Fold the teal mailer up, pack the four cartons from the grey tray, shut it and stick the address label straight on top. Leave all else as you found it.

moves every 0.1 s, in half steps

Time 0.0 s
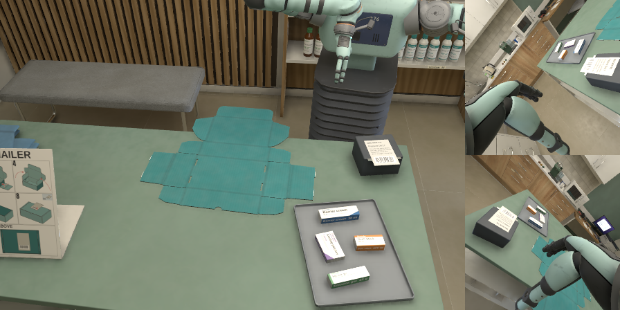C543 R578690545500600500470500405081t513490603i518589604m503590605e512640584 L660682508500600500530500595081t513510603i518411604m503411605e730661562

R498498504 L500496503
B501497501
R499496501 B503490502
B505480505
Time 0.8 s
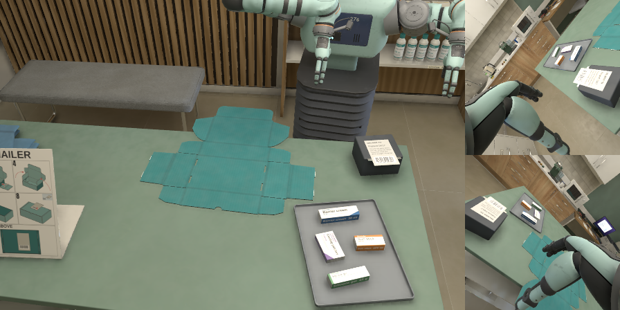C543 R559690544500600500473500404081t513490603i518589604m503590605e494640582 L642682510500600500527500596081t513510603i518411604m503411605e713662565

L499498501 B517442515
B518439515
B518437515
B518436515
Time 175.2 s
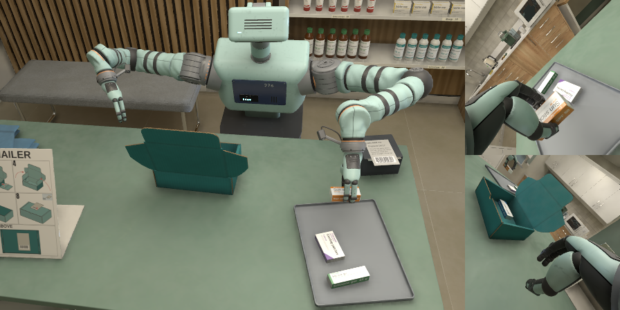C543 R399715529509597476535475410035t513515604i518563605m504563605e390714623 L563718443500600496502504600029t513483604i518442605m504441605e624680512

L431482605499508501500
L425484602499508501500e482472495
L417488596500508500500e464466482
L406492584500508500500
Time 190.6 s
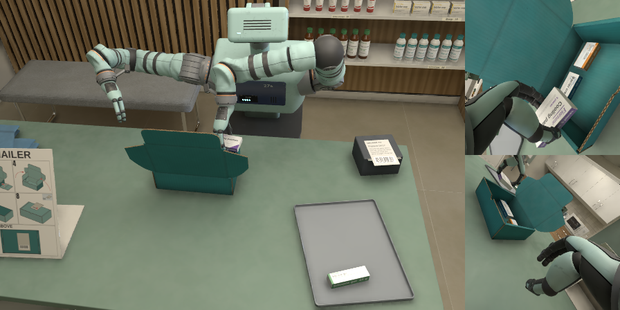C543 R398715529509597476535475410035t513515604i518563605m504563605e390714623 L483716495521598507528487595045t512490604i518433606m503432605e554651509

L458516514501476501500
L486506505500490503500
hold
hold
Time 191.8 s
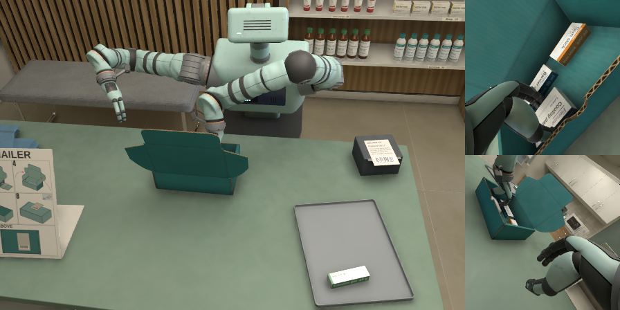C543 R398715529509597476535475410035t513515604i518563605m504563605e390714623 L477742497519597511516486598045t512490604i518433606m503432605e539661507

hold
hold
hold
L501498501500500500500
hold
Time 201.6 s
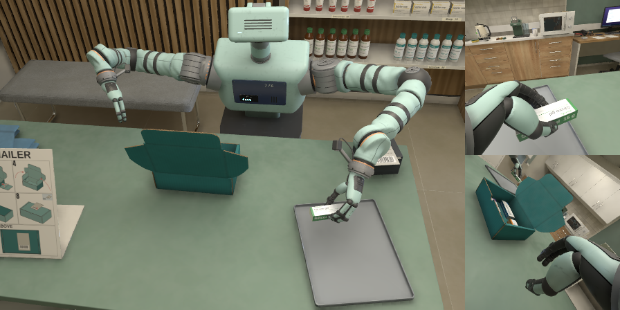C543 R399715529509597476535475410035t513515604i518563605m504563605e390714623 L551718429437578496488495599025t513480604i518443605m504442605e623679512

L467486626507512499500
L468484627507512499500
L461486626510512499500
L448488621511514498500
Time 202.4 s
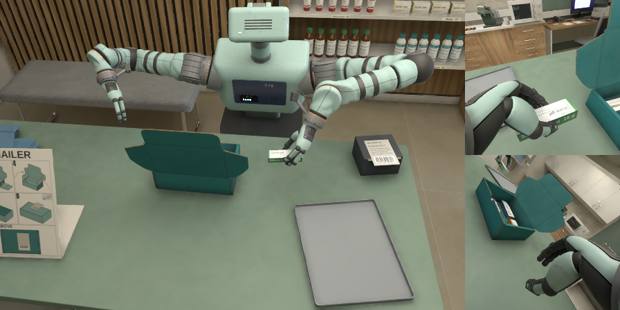C543 R399715529509597476535475410035t513515604i518563605m504563605e390714623 L525715477443580518506483598025t513480604i518443605m504442605e622670516

L386498565510518493500e403460439
L382496555507518499500e395468445
L378498545503516503500
L377498535498514507500
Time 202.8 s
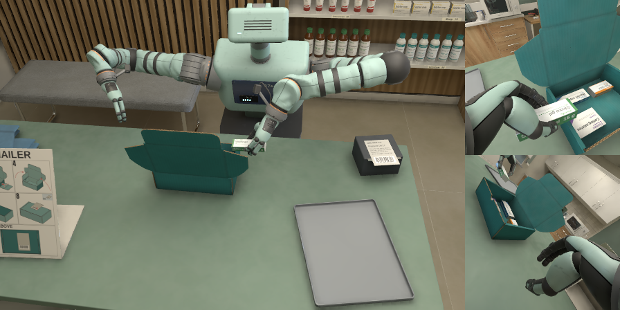C543 R398715529509597476535475410035t513515604i518563605m504563605e390714623 L498715490448581529518477596025t513480604i518443605m504442605e599662504

L376498530498514510500
L374498529497514511500
L374500529495514513500
L374500529495512513500t503484496
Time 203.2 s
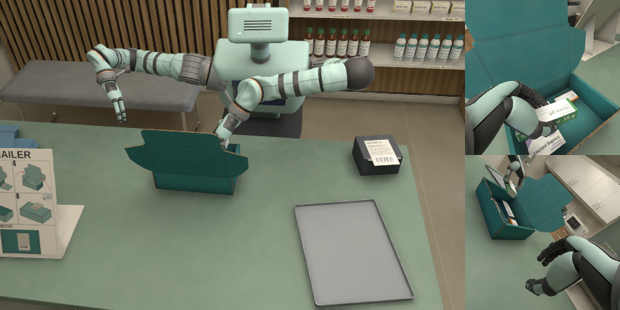C543 R398715529509597476535475410035t513515604i518563605m504563605e390714623 L474715495447579532528480594025t513480604i518443605m504442605e573662497

L389504524497510511500e400520494
L414514519497510508500e419524498
L447516511
L480506505498502504500
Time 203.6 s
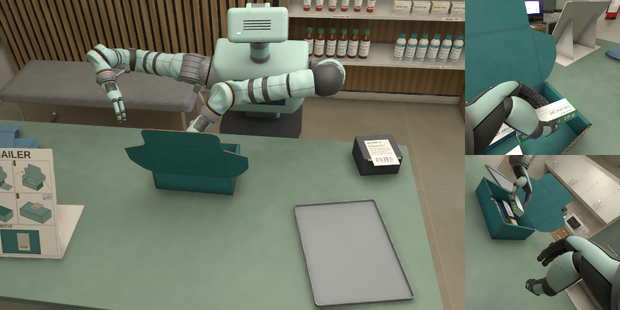C543 R398715529509597476535475410035t513515604i518563605m504563605e390714623 L450718500446577535536484592025t514480604i518443605m504443605e555666497

L499498501
hold
hold
hold
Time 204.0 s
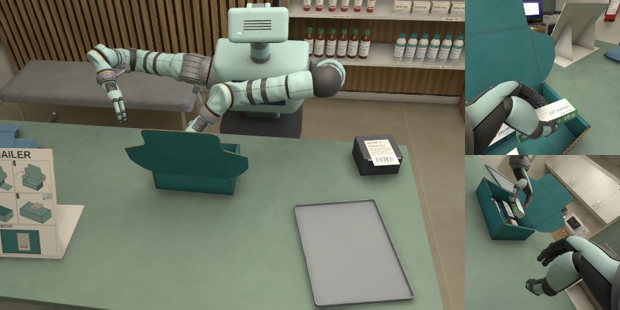C543 R399715529509597476535475410035t513515604i518563605m504563605e390714623 L450719500445576535537484592025t514480604i518443605m504443605e555667497

hold
L503496500
L504496499
Lt500484496m499506499
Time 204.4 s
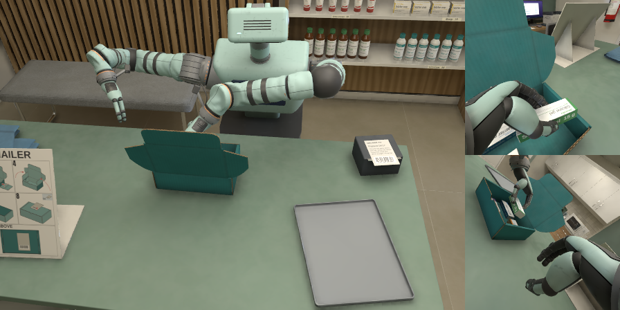C543 R398715529509597476535475410035t513515604i518563605m504563605e390714623 L450719500445576535537484592025t514480604i518443605m504443605e555667497

hold
hold
L500530503500488500500
L498566504500476500500
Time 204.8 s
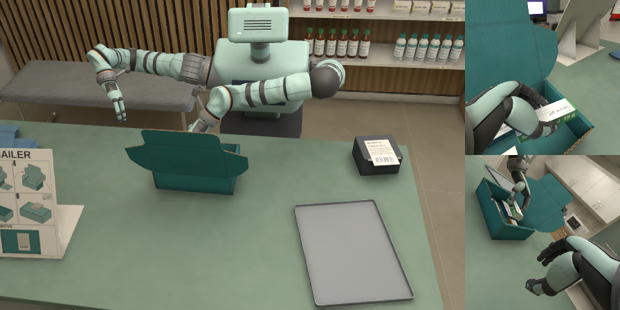C543 R399715529509597476535475410035t513515604i518563605m504563605e390714623 L450724500443576532531484594025t513480604i518443605m503443605e554667497

L500584503499476501500
L501584501499482501500
L503568503500490500500
L506546503500496500500
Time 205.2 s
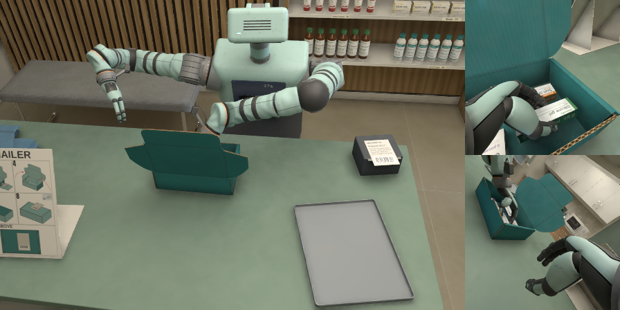C543 R398715529509597476535475410035t513515604i518563605m504563605e390714623 L449740500440576525521484597025t513480604i518443605m503443605e548676495

L506522503
hold
L501500501
hold
L501496501500500500500
hold
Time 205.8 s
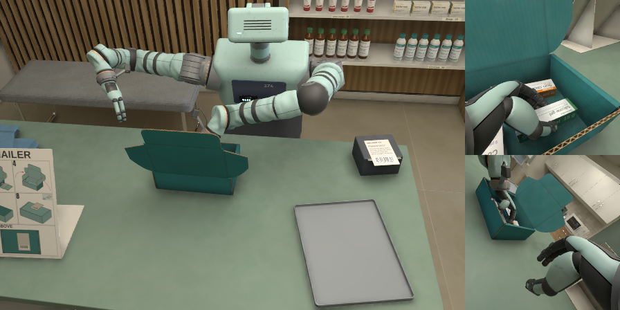C543 R398715529509597476535475410035t513515604i518563605m504563605e390714623 L449742500440576524520485597025t513480604i518443605m503443605e547678494

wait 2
Lt500486497i500509498m501504499
L501498501t500494499i500504499m500502499
Lt500501500i500499500m499500500
Lt500501500m500499500
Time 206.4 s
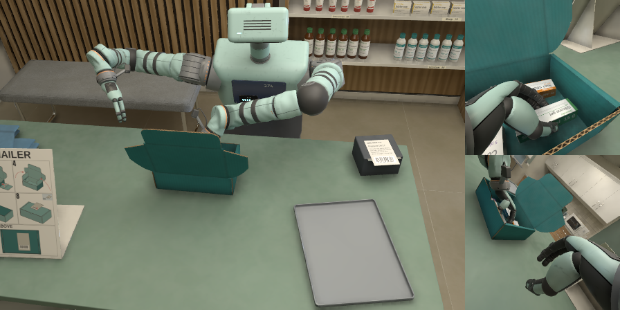C543 R398715529509597476535475410035t513515604i518563605m504563605e390714623 L449742500440576525520485597026t513482605i518443605m503443605e547678494

Lt500501500i500498500m500498500
L504500502t500501500i500497500m500497500
Lt500504500i500495500m500494500
Lm500492501
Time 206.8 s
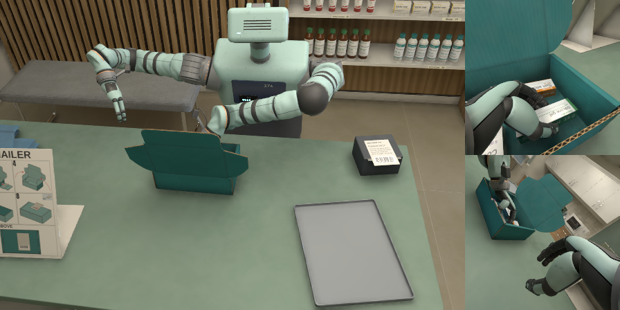C543 R398715529509597476535474410035t513515604i518563605m504563605e390714623 L449742500440576525520485597031t513484605i518439605m503442604e547679494

Lt500502500m500491501
Lm500492501
Lt500499500m500492501
hold
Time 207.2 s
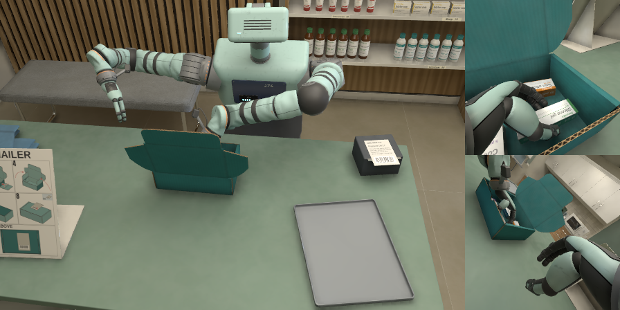C543 R398715529509597476535475410035t513515604i518563605m504563605e390714623 L450742500440576525520485597037t513486605i518437605m504437604e547678494

L500498500
Lm500494502
L501498501
Lm499495502
L501496501
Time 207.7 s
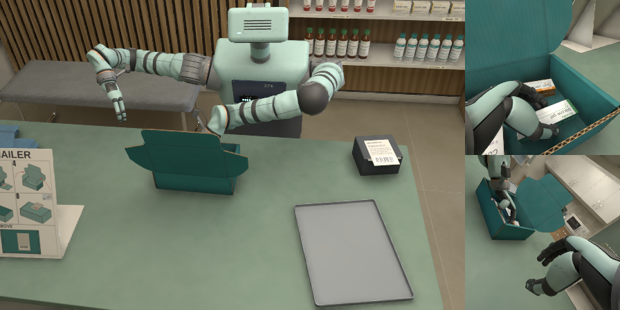C543 R399715529509597476535475410035t513515604i518563605m504563605e390714623 L449742500440576524520485597037t513485605i518437605m504435605e547678494

L501472501
L500440500500502500500m499497501
L503412500500512500500m500503500
L504398502500524500500m501505499
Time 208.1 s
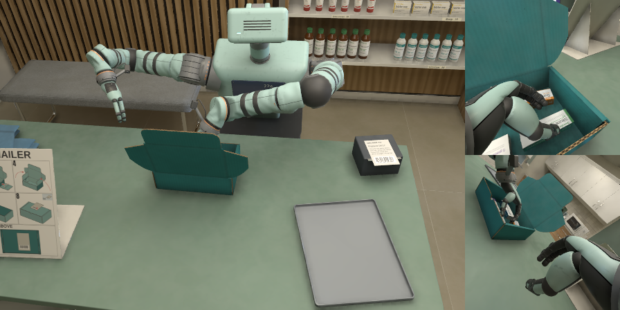C543 R398715529509597476535474410035t513515604i518563605m504563605e390714623 L449731500441576527524485596039t513485605i518437605m503432606e550672496

L524408497490536495500
L550430489479542489500
L573458485471542486500
L588482484465540483500
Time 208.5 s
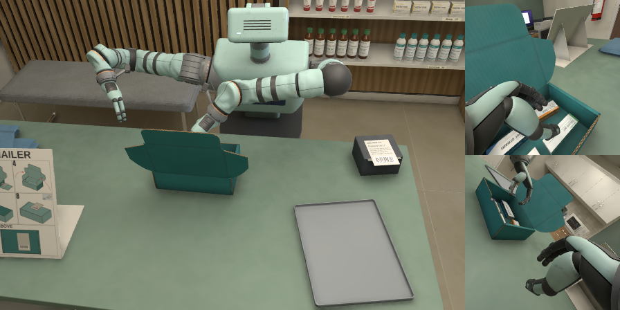C543 R398715529509597476535474410035t513515604i518563605m504563605e390714623 L459716498455584531550495587036t513485605i518437605m504436605e564665496

L594494484463538480500e578492502
L594496484461538481500e578492507
L583498486465534483500e569504504
L570498490471528483500e555508504
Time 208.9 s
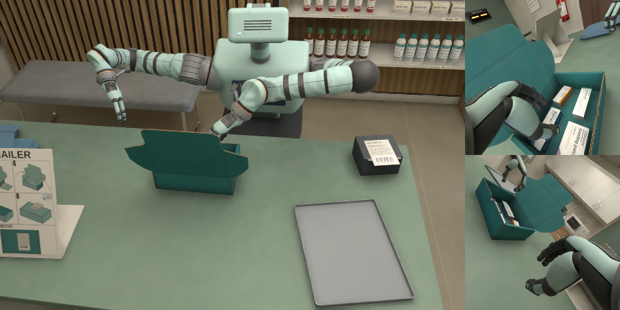C543 R398715529509597476535474410035t513515604i518563605m504563605e390714623 L477715494471594517570509571036t513485605i518437605m504436605e581664497

L544500495482518489500e534504504
L517500498493508495500
hold
hold
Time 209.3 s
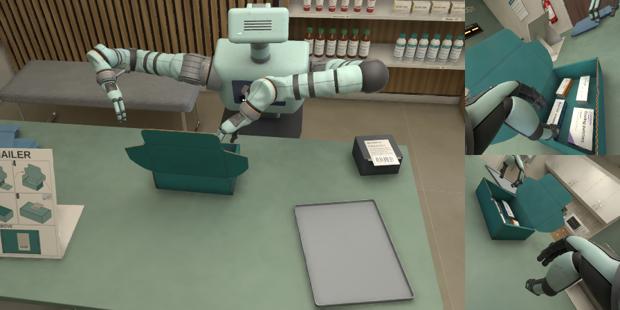C543 R398715529509597476535474410035t513515604i518563605m504563605e390714623 L485716492478597509578512562036t513485605i518437605m504436605e586664498

hold
hold
L504498502
L506498503
hold
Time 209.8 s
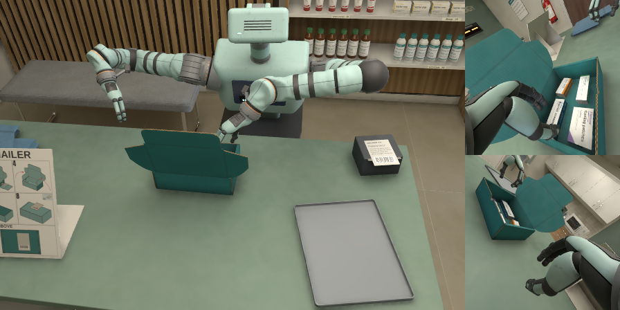C543 R398715529509597476535475410035t513515604i518563605m504563605e390714623 L485716492479597509578511562036t513485605i518437605m504436605e586664498

hold
hold
R503490503 L501492501
R503480503497500500500e499486501 L501480504e499496499
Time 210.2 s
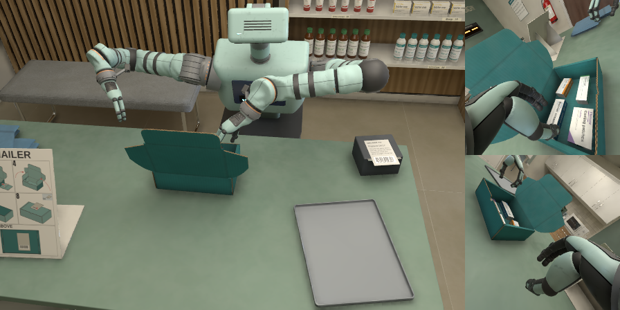C543 R398714529509597476535474410035t513515604i518563605m504563605e390714623 L485715492479597509578511562036t513485605i518437605m504436605e586664498

R504470504e498472504 L503468506e500486503
R504460507e496460504 L503458506499500501500e501476507
R503452506e493456498 L504454504e501474507
R501446501e493448498 L503448503e500464511
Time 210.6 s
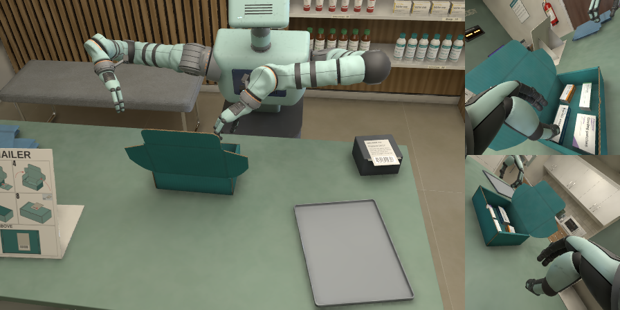C543 R399704530510596475535473410035t513515604i518563605m504563605e389706624 L485705493478597508578512562036t513485605i518437605m504436605e587659500

R501452501499500501500e494448503 L503454500e500464511
R501454501e496450504 L503456500e498466510
R504452502e496448501 L501452501e500464511
R504456502e496452501 L503456503e498466510
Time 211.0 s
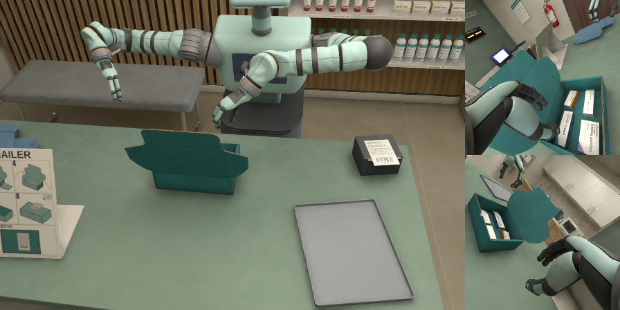C543 R399695530509596474535473410035t513515604i518563605m504563605e388695624 L485696493478597509578512562036t513485605i518437605m504436605e587650503

R501458501e496452501 L503460500e498466510
R501452501e496448501 L503454500e497462511
R501452501e496448501 L501454501e497462511
R504456502e496450501 L503456503e498464510
